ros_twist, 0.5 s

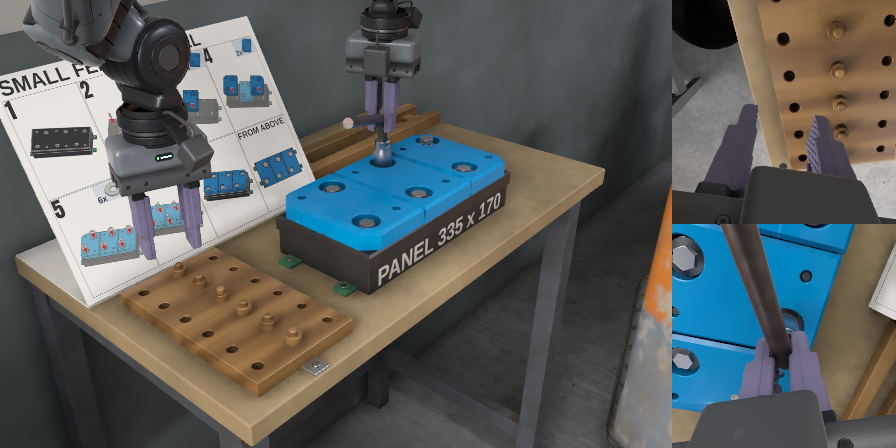R 223 -70 132, -1 3 -100, 92 40 1, 13. L 205 317 112, 0 0 -100, -34 -94 0, 40. Base. Camera -400 700 511, 60 -64 -48, -74 -68 -1

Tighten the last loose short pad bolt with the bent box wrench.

right_twist: {linear: {x: -0.013, y: 0.117, z: 0.032}, angular: {x: 0.13, y: -0.17, z: 0.81}}
right_gripper: {position: 0.000}
left_twist: {linear: {x: 0.000, y: 0.000, z: 0.000}, angular: {x: 0.00, y: 0.00, z: 0.00}}
left_gripper: {position: 0.040}
cmd_vel: {linear: {x: 0.000, y: 0.000}, angular: {z: 0.000}}
